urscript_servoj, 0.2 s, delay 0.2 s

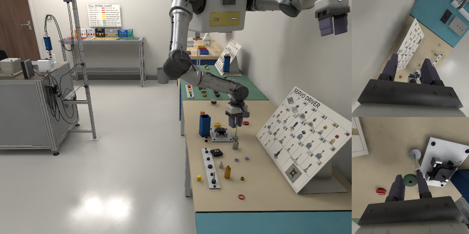R joints 41 32 -90 94 43 -69 80, 374 -130 60, 1 0 -100, -15 -99 0, 31. L joints 86 -13 -54 35 44 -90 32, 713 -75 538, 36 -3 -93, -13 -99 -2, 55. Torso joints 586. Base. Camera 1199 -976 633, -78 47 -42, 51 86 0
servoj([0.7070, 0.5539, -1.5739, 1.6453, 0.7561, -1.2074, 1.4035]) # right
rq_move(172) # right
servoj([1.5073, -0.2347, -0.9344, 0.6122, 0.7654, -1.5736, 0.5650]) # left
rq_move(106) # left
set_torso([0.586])
set_base([0.000, 0.000, 0.0000])

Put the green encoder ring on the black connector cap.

servoj([0.7542, 0.7081, -1.6287, 1.7831, 0.7897, -1.1745, 1.1323]) # right
rq_move(199) # right
